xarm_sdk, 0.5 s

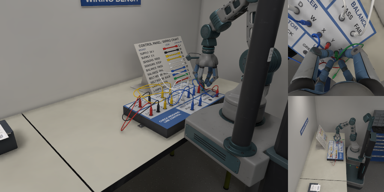R 411 -160 910, 0 0 -100, 31 -95 0, 28, tips 0 -24 157, 26 0 157, 0 23 157, -23 0 157. Base. Camera -371 663 1317, 79 -46 -41, -50 -86 0
arm.set_servo_cartesian([410.7, -160.1, 910.5, 179.9, -0.1, 17.8])
arm.set_gripper_position(148)
arm.move_thumb(0.0, -24.0, 157.4)
arm.move_index(26.2, 0.0, 157.2)
arm.move_middle(0.0, 23.0, 157.2)
arm.move_ring(-22.9, 0.0, 157.3)
base.move(0.0, 0.0, 0.0)

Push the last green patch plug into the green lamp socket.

arm.set_servo_cartesian([408.0, -164.6, 964.1, 179.7, 0.4, 17.4])
arm.set_gripper_position(127)
arm.move_thumb(0.0, -21.4, 157.4)
arm.move_index(22.7, 0.0, 157.3)
arm.move_middle(0.0, 21.0, 157.2)
arm.move_ring(-21.3, 0.0, 157.4)
base.move(-0.1, 0.0, 0.0)
